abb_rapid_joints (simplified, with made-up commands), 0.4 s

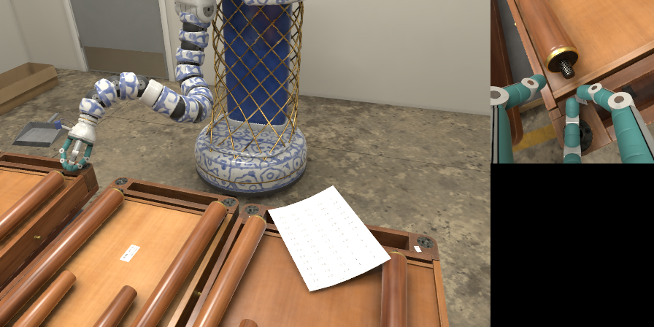R joints 23 9 -31 32 131 33 -87, 796 -376 125, 68 -12 -72, -63 -60 -49, 31, tips 0 -45 147, 13 8 147, -8 5 147. Torso joints 29. Camera 1622 521 834, -79 -27 -55, -31 95 -2
MoveAbsJ [23.3,8.6,-30.5,32.2,130.9,32.8,-86.9], v10, fine, tool0;
g_MoveTo 30.7;
Set_thumb [0.0,-44.9,146.5];
Set_index [13.3,7.8,146.6];
Set_middle [-8.4,5.1,146.7];
Set_torso [29.3];

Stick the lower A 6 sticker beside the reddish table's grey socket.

MoveAbsJ [22.7,8.3,-31.0,32.4,130.5,32.4,-73.5], v20, fine, tool0;
g_MoveTo 30.9;
Set_thumb [0.0,-44.6,146.5];
Set_index [13.3,7.9,146.6];
Set_middle [-8.5,5.4,146.6];
